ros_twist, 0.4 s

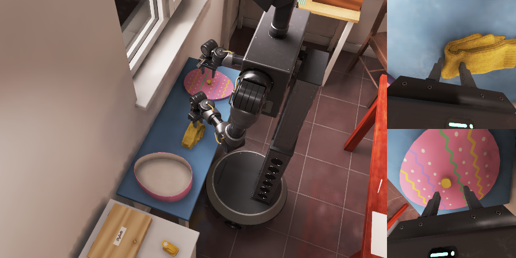R 410 -290 92, 0 0 -100, 99 -12 0, 56. L 352 24 29, 0 1 -100, 42 91 1, 38. Base. Camera -29 1034 1610, 21 -51 -84, -93 -37 0

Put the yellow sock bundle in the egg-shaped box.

right_twist: {linear: {x: 0.000, y: 0.000, z: 0.000}, angular: {x: 0.00, y: 0.00, z: 0.00}}
right_gripper: {position: 0.056}
left_twist: {linear: {x: 0.004, y: 0.006, z: 0.090}, angular: {x: 0.00, y: 0.00, z: 0.02}}
left_gripper: {position: 0.044}
cmd_vel: {linear: {x: 0.000, y: 0.000}, angular: {z: 0.000}}
